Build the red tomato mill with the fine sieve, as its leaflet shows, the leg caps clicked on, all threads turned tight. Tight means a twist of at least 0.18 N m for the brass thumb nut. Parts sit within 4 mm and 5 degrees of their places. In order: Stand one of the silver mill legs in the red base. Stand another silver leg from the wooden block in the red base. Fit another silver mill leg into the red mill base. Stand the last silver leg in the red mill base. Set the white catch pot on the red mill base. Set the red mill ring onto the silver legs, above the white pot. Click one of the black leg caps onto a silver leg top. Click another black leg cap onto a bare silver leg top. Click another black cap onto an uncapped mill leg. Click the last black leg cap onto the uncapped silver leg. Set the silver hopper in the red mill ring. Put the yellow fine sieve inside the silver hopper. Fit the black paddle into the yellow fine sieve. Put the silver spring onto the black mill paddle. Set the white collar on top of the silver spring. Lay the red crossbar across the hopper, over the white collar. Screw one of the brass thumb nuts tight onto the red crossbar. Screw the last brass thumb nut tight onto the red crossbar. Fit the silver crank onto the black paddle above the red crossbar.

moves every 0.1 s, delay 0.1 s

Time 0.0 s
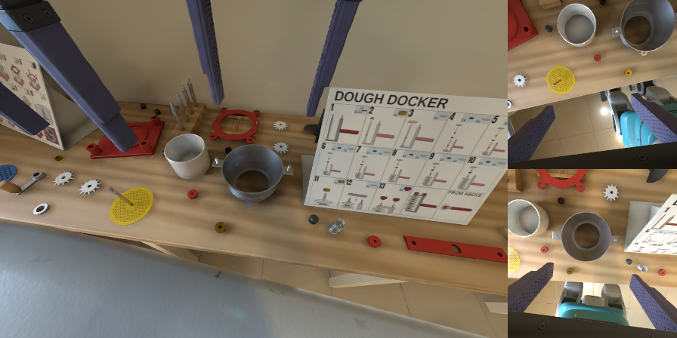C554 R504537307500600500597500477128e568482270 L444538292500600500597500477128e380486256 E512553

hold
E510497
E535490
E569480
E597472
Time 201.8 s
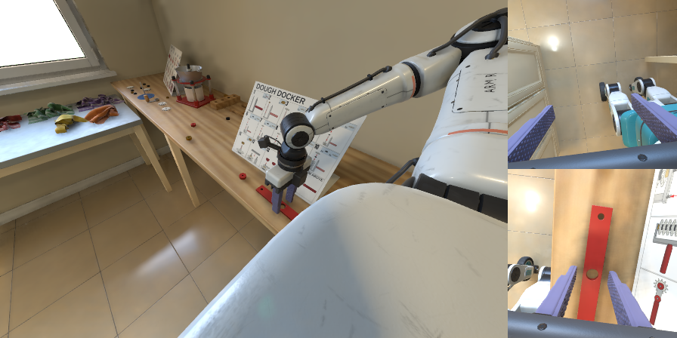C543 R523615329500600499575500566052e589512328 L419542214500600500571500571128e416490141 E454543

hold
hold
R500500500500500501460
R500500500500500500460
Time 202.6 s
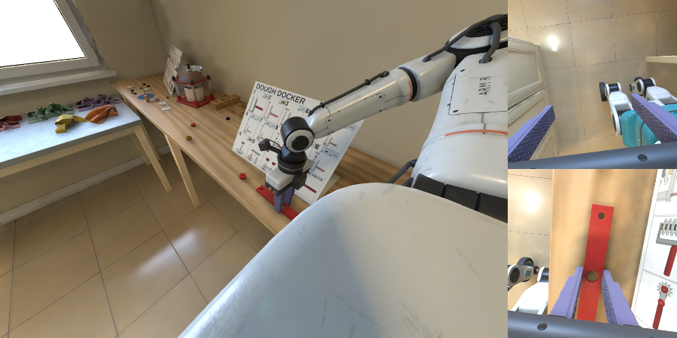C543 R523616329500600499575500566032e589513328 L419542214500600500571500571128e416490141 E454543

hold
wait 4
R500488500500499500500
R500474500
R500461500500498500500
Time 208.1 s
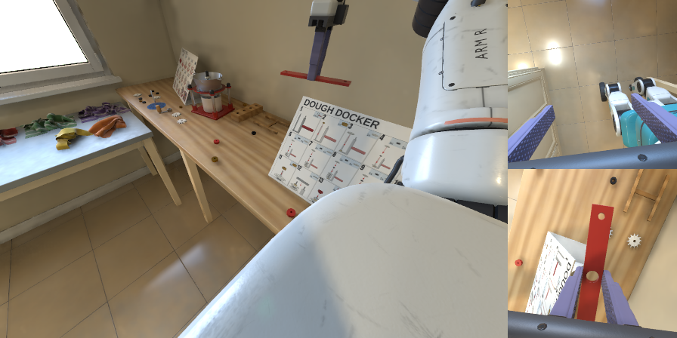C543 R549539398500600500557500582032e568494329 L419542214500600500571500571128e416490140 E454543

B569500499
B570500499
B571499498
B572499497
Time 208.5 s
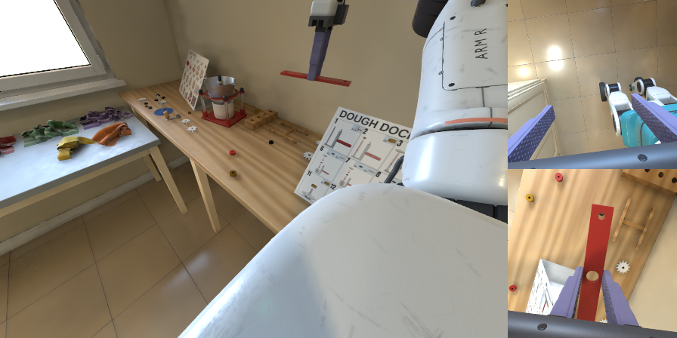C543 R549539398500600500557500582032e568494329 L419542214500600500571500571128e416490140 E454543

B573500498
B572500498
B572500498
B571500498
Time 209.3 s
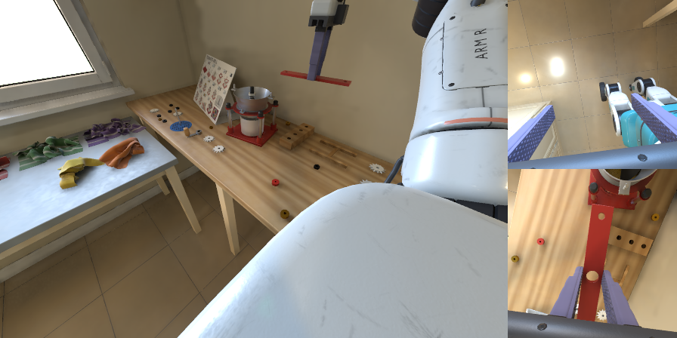C543 R549539398500600500557500582032e568494329 L419542214500600500571500571128e416490141 E454543

B560500499
B557500499
B554500499
B550500498
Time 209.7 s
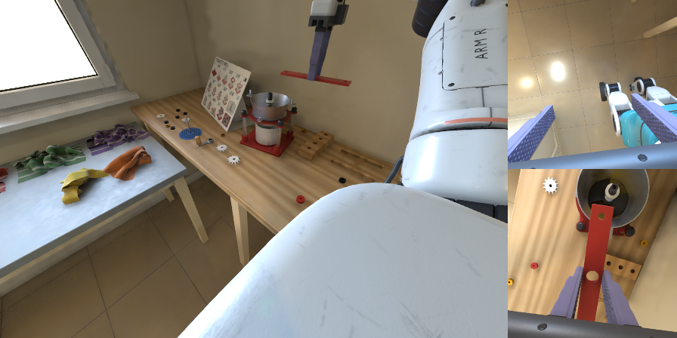C544 R549539398500600500557500582032e568494329 L419542214500600500571500571128e416489140 E454543

B545500498
B541500499
B537500499
B532500499
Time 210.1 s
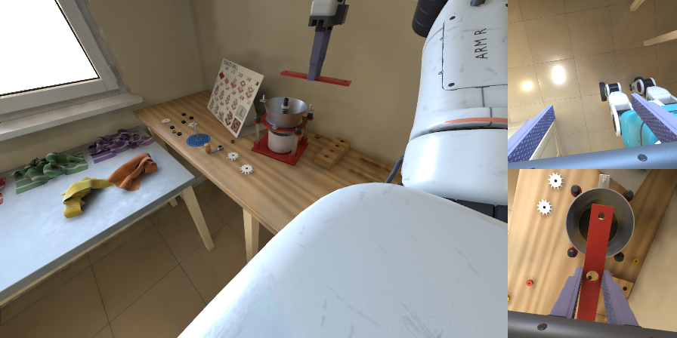C544 R549539398500600500557500582032e568494329 L419542214500600500571500571128e416489140 E454543

B526500499
B521500500
B516500500
B511500500
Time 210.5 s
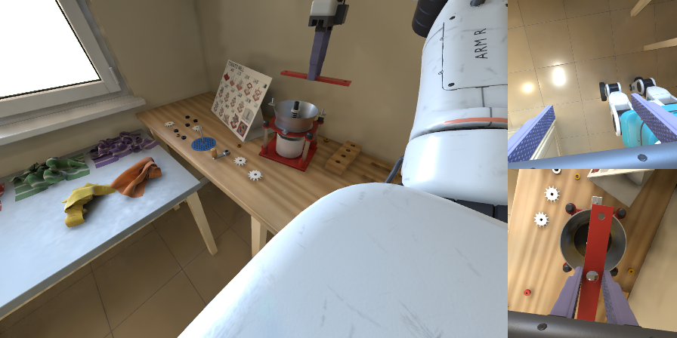C544 R549539398500600500557500582032e568494329 L419542214500600500571500571128e416489140 E454543

B505500500
hold
hold
hold
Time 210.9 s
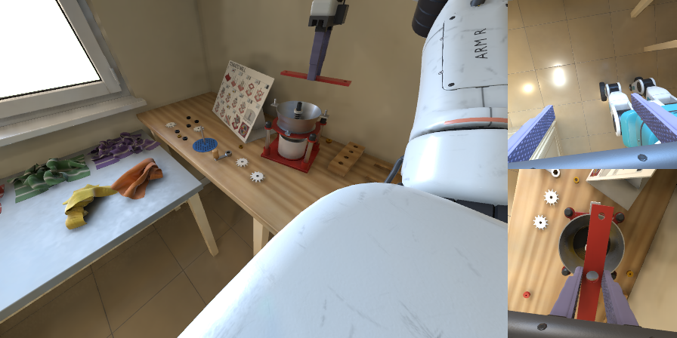C543 R549539398500600500557500582032e568494329 L419542214500600500571500571128e416490141 E454543

hold
hold
hold
R499501499
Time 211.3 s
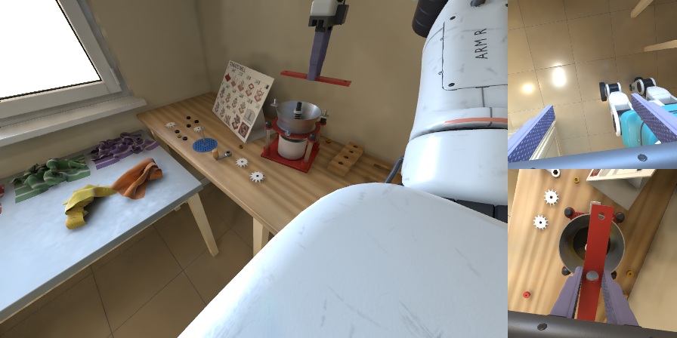C543 R549539398500600500557500582032e568494329 L419542214500600500571500571128e416490140 E454543

R492509498500499500500
R485517497500498500500
R479523496500497500500
R477525496500497500500
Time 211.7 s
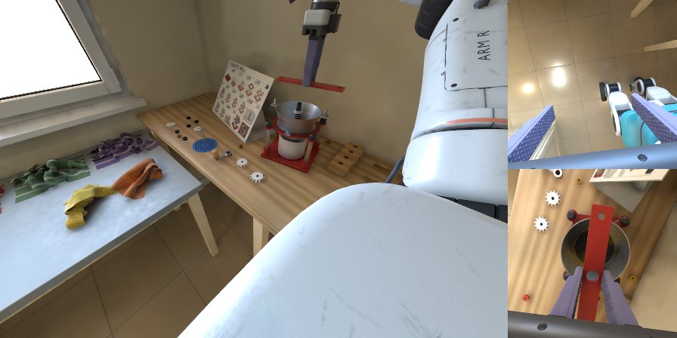C543 R543546397500600500555500584032e570495329 L419542214500600500571500571128e416490140 E454543

R480522496
R485517496500498501500
R492509498
R497502499
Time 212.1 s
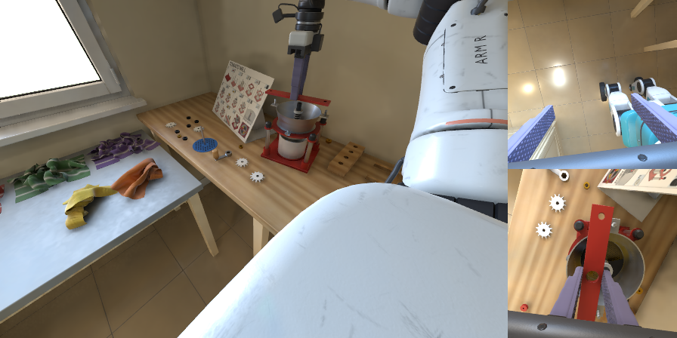C543 R536554396500600500552500585032e571497330 L419542214500600500571500571128e416490140 E454543

R499500500
hold
R501500501
R507503505
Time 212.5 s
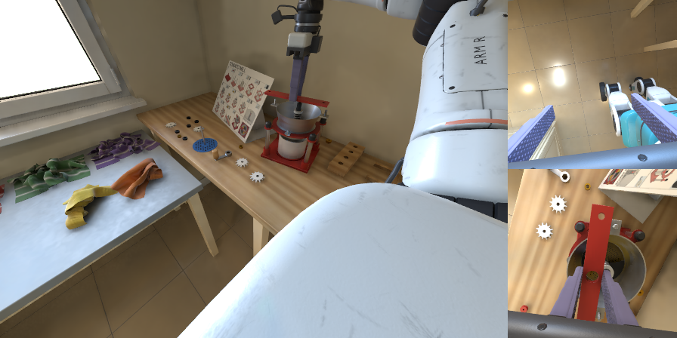C543 R536554396500600500552500585032e571497330 L419542214500600500571500571128e416490140 E454543

R512506510
R514508512
R512507511500501499500
R507508506
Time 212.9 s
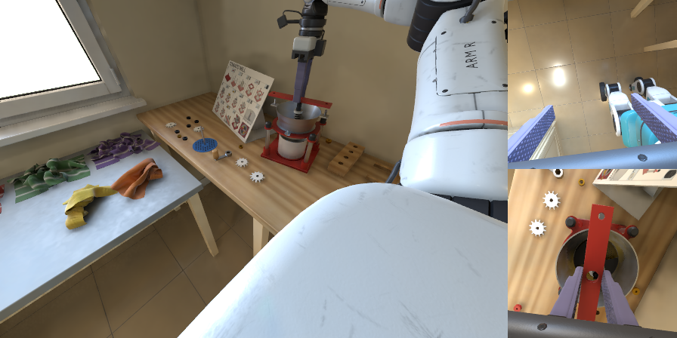C544 R541557400500600499553501585032e570500332 L419542214500600500571500571128e416490140 E454543

R502508502
R500507500
R500505500
R500504500
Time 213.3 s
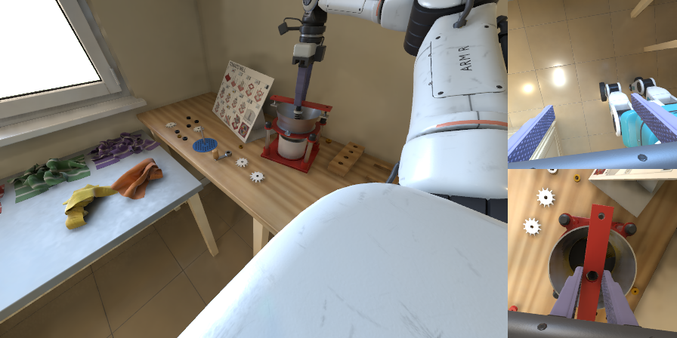C543 R542561401501600500553500585032e571501332 L419542214500600500571500571128e416490140 E454543

R500503500
hold
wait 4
R500499499
hold
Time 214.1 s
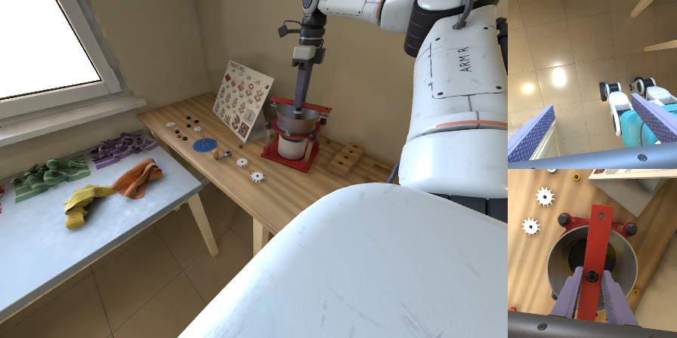C543 R542562401501600500553500585032e571501332 L419542214500600500571500571128e416490140 E454543

R500499499
hold
hold
R500503500
R500506500500500501500
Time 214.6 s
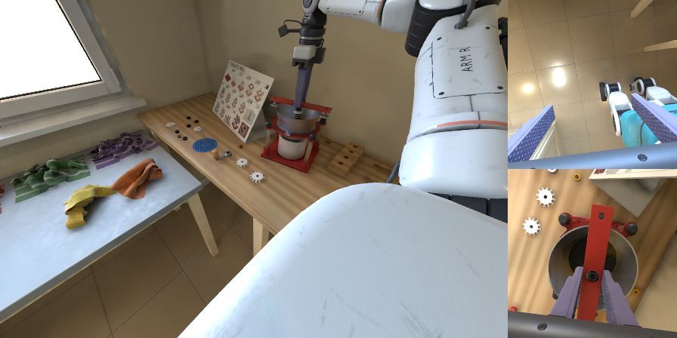C543 R542562401501600500553500585032e571501332 L419542214500600500571500571128e416490141 E454543

R500507500
R500505500
R500503500
R500503500
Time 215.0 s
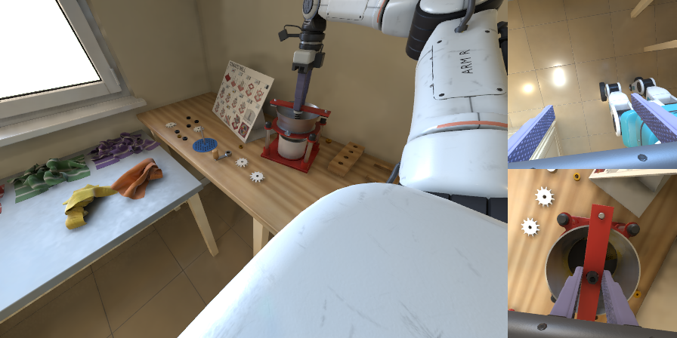C543 R542564401500600500553500585032e572502332 L419542214500600500571500571128e416490140 E454543

R500503500
R500502500
R500501500
hold
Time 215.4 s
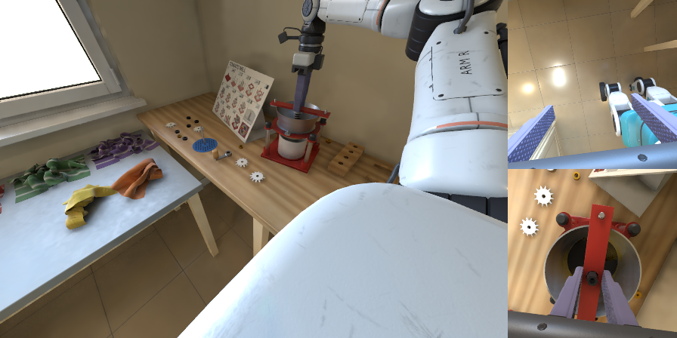C543 R542565401500600500553500585032e572503333 L419542214500600500571500571128e416490141 E454543

hold
R500501500500500500520
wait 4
R500500500
R500490500
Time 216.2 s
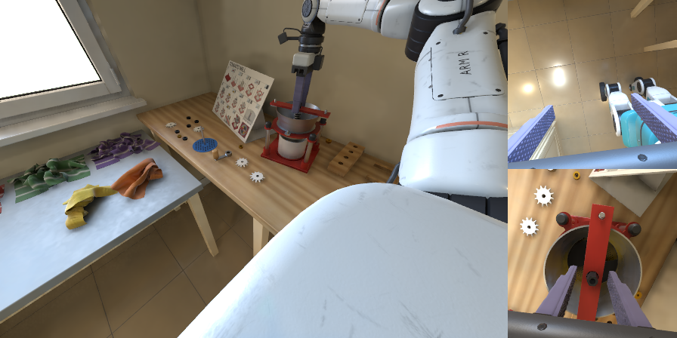C543 R542566401500600499553500585052e573503333 L419542214500600500571500571128e416490140 E454543

R500475499500499500500
R495467490500497500500
R489468474500494500500
R485483459500493500497e524488481
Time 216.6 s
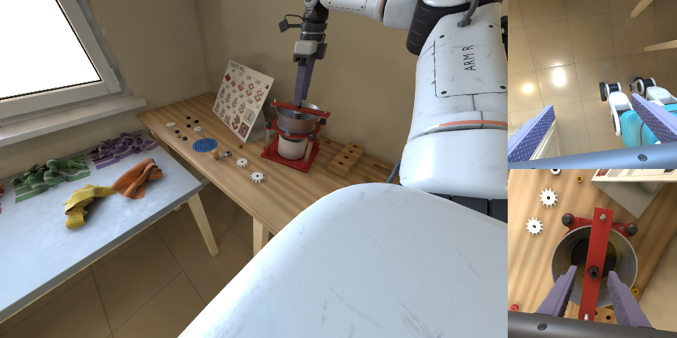C544 R540555397500600500550500587052e573498329 L419542214500600500571500571128e416490140 E454543

R483507450500493500500e532498482
R481522446499494500500
R479526445499494501500
R478527444499494501496
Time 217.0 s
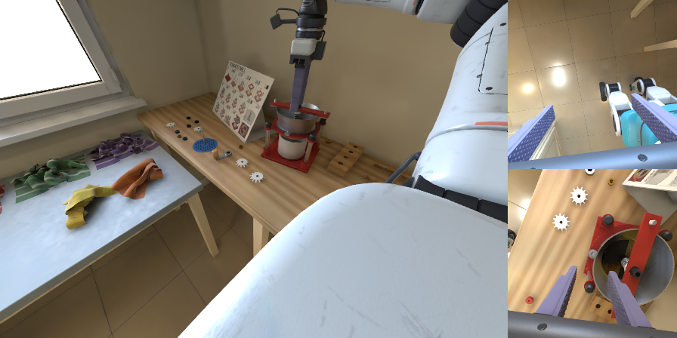C543 R532558376500600501541499591052e587500322 L419542214500600500571500571128e416490141 E454543

R479527443499494500500
R479526444498494500500
R479526444498494501500
R480526447499495501500
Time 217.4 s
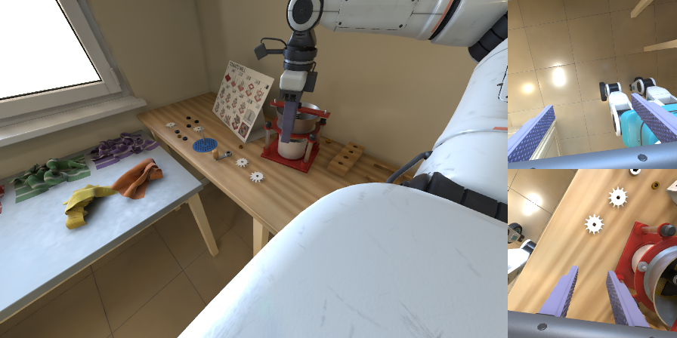C543 R523569351500600501532499595048e592504321 L419542214500600500571500571128e416490141 E454543

R481526452499495500500
R485527462498496500500
R491528477498498501500
R496522490
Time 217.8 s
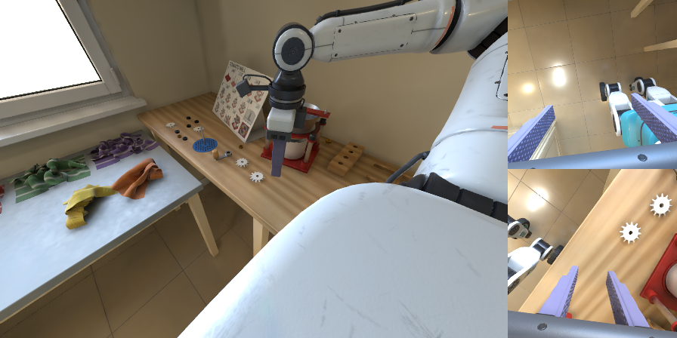C543 R516581333501600501526499597048e589502323 L419542214500600500571500571128e416490141 E454543

R499511496
R499502499
hold
hold
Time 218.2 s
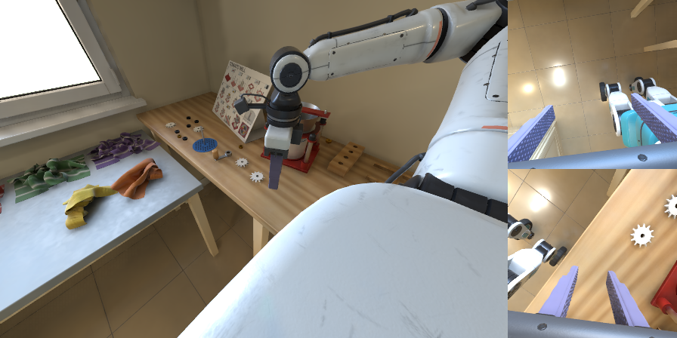C543 R515585331500600500526500597048e588503324 L419542214500600500571500571128e416490141 E454543

B497500500
B489500500
B477500501
B466500501
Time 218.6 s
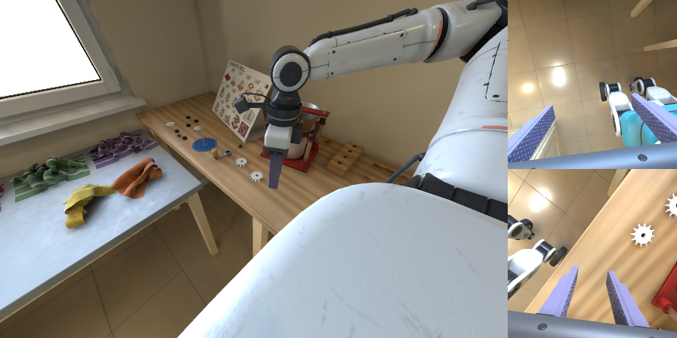C544 R515585331500600499526501597048e590503322 L419543214500600500571500571128e418489139 E454543

B456500501
B447500502
B441500502
B438500502
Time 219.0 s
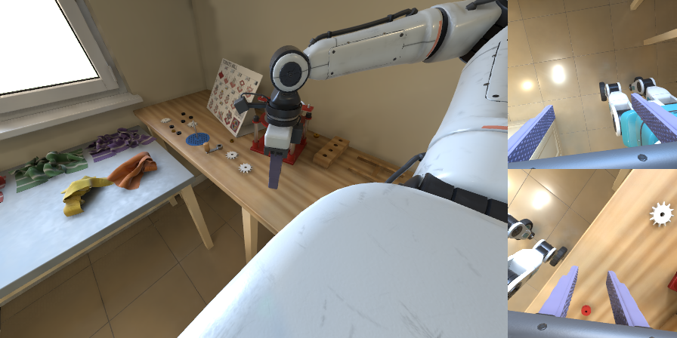C544 R515585331500600499526501597048e591503321 L419542214500600500571500571128e419489138 E454543

B437500502
B437500502
B440500501
B446500501
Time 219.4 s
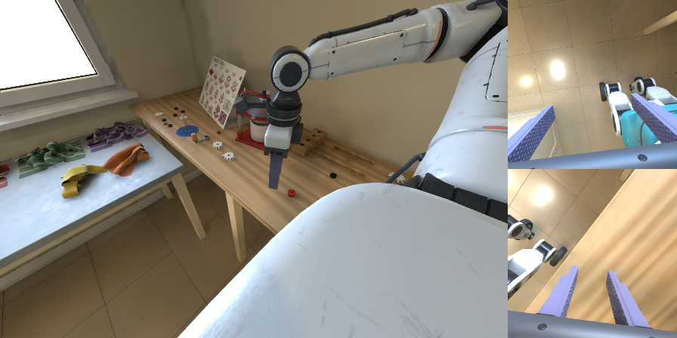C543 R515585331500600500526500597048e591503321 L419542214500600500571500571128e418490138 E454543

B453500502
R499501501 B462500502
B473500501
B484500500
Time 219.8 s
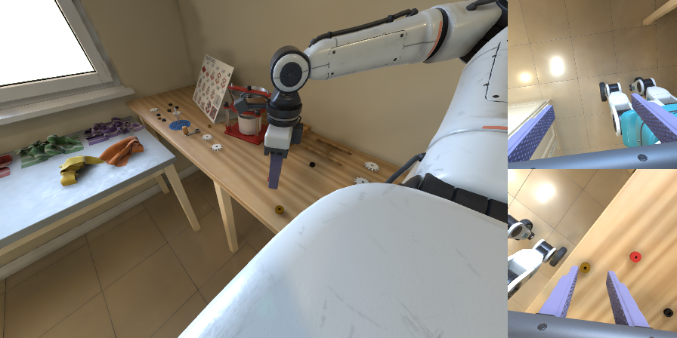C543 R515585331500600500526500597048e589503323 L419542214500600500571500571128e416490140 E454543

hold
hold
R501513499 B500500500
R503526497
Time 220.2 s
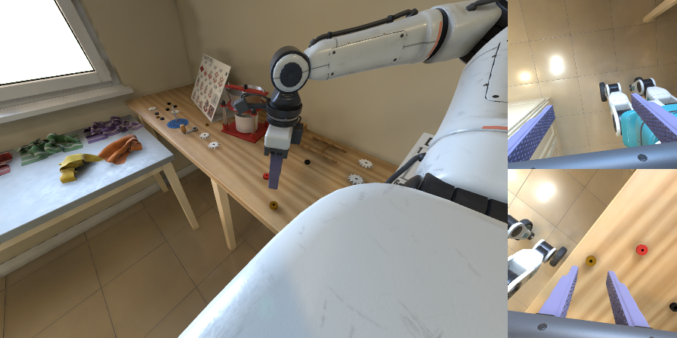C544 R515586331500600500526500597048e589504324 L419542214500600500571500571128e416490140 E454543

R504533497500501500500
R502535498
R500532499
R500524500
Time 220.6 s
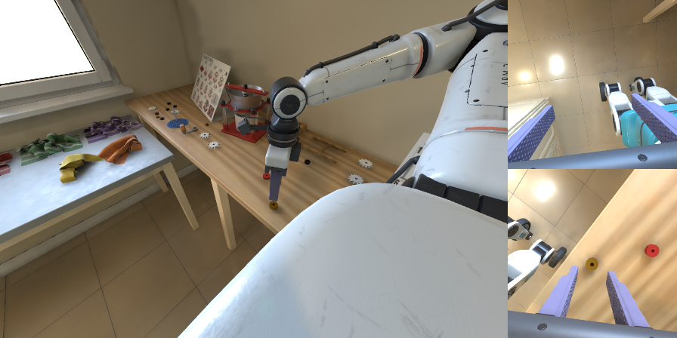C543 R516601330500600499527501596048e586507328 L419542214500600500571500571128e416490140 E454543

R500513500
hold
hold
hold
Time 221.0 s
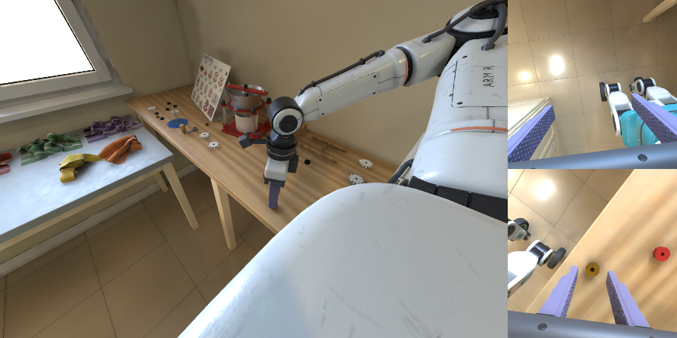C543 R516605330500600500527500596048e585508329 L419542214500600500571500571128e416490140 E454543

R500509500500501500500
R500518500
R500520501
R500517500
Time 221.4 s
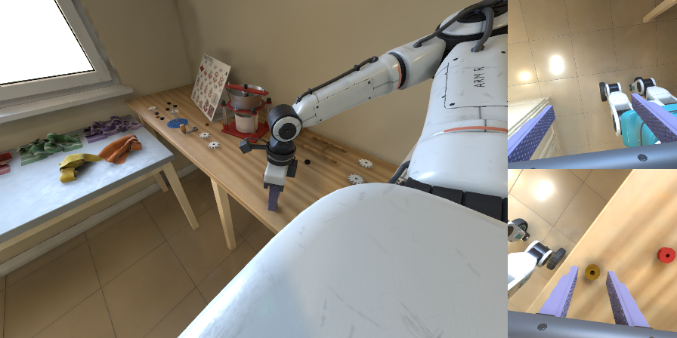C543 R516612330500600499528501596048e583509331 L419542214500600500571500571128e416490140 E454543

R500513500
R500509500
hold
hold
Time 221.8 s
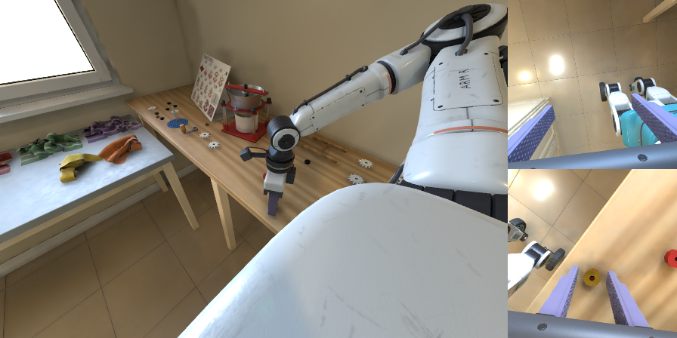C543 R516616330500600500528500596048e581510332 L419542214500600500571500571128e416490140 E454543

R500500500500500500460
R500500500500500500460
R500500500501500500460
R500500500500500500460
R500500500500500500473
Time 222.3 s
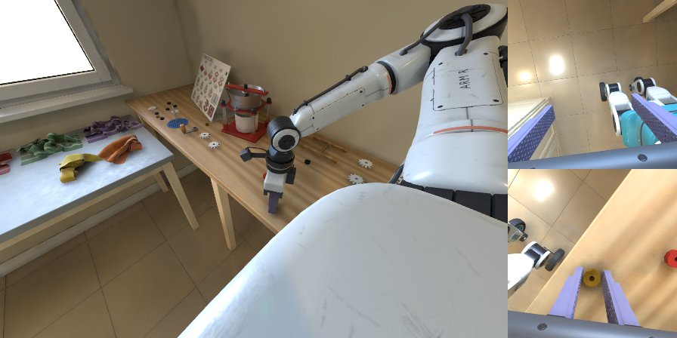C543 R516616330500600500527500596026e581510332 L419542214500600500571500571128e416490140 E454543

hold
hold
hold
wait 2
R504490502500499500500
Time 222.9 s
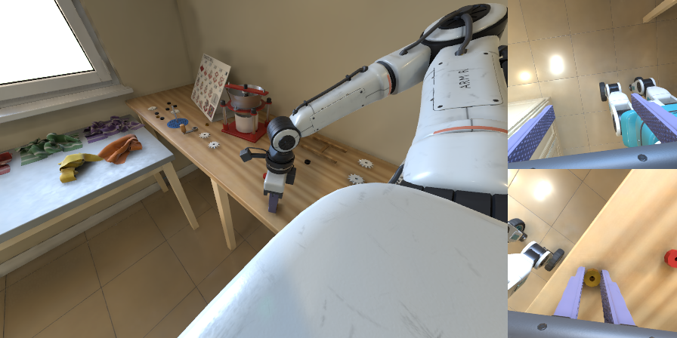C543 R516616330500600500528500596026e581510332 L419542214500600500571500571128e416490140 E454543

R510480506500497500500
R517476508500496500500e527501482
R522477510500495499500e521485478
R526476512500495499500e515470472
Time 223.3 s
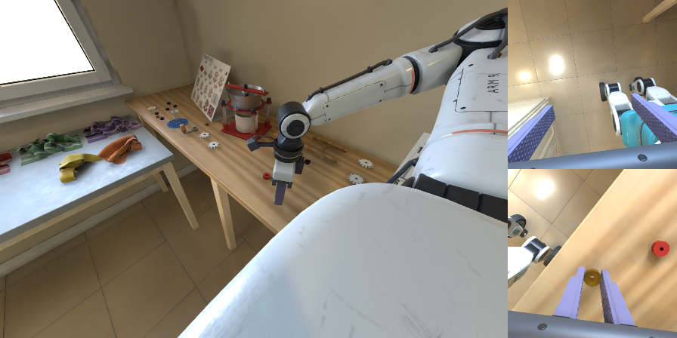C543 R523606333499600500522500598026e591509324 L419542214500600500571500571128e416490140 E454543

R532471516500494499500e517467464
R537467519500493500500e520474459
R540464520500492500500
R542462521500491499500
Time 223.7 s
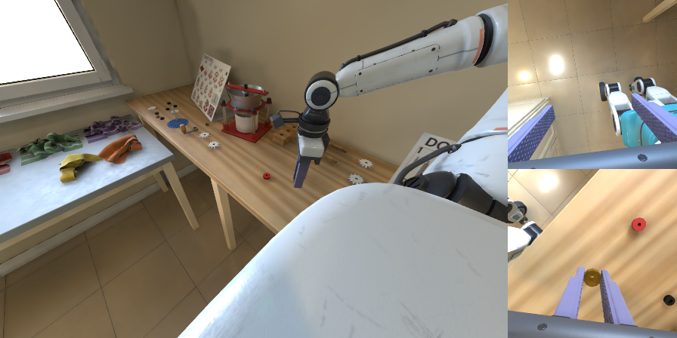C543 R538592341499600500512500599026e600497307 L419542214500600500571500571128e416490141 E454543

R542461522501491498500
R542461521501491499500
R543462521500491499500
R542462521500491499500
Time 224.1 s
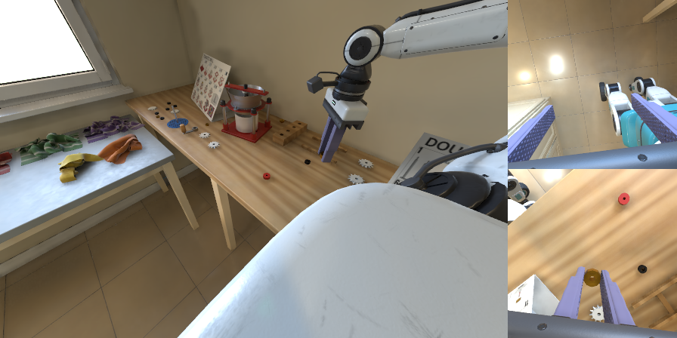C543 R557575350499600500498500600026e606496294 L419542214500600500571500571128e416490141 E454543

R542462522500491499500e503499490
R542462522500491499500e501498495
R538464520500492499500
R534468518501493499500
